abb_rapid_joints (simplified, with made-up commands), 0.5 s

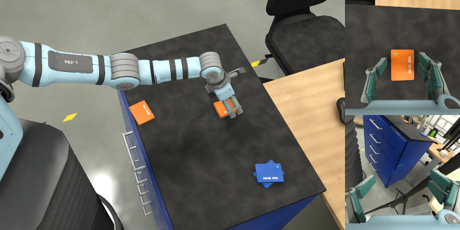R joints 24 39 40 101 -92 45, 414 -323 865, 31 86 -41, 91 -14 39, 120. L joints 56 24 33 12 -70 -166, 582 456 892, 35 15 -92, 54 -84 7, 75. Torso joints 380. Camera 544 -219 1900, -12 50 -86, 97 23 0
T_ROB_R: MoveAbsJ [23.6,38.8,40.3,100.8,-91.9,45.2], v10, fine, tool0;
T_ROB_R: g_MoveTo 119.9;
T_ROB_L: MoveAbsJ [56.4,24.5,33.4,12.3,-69.8,-166.2], v10, fine, tool0;
T_ROB_L: g_MoveTo 75.0;
Set_torso [380.2];

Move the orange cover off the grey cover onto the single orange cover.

T_ROB_L: MoveAbsJ [56.6,24.4,32.9,12.3,-69.5,-166.3], v10, fine, tool0;
T_ROB_L: g_MoveTo 67.9;
